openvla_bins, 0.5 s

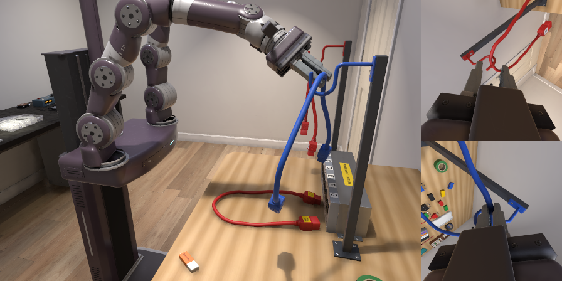R 240 -134 621, 67 67 -32, 69 -72 -8, 10. L 261 -306 976, 87 41 28, -44 40 80, 36. Base. Camera 540, -3 -93 -37

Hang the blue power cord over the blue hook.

130 149 137 118 126 131 82 128 128 128 128 128 128 97 128 128 128
